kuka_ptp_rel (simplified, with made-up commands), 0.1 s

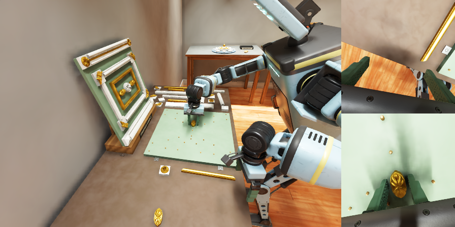R joints 93 0 -77 68 64 -93 -28, 524 45 28, 0 0 -100, 100 5 0, 38. L joints 135 103 -117 132 -98 87 -138, 298 451 96, 0 0 -100, 19 -98 0, 110. Torso joints 421. Base. Camera 441 850 623, 22 -81 -54, -97 -24 -5

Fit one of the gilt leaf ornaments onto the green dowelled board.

R: GRIP(45.9)
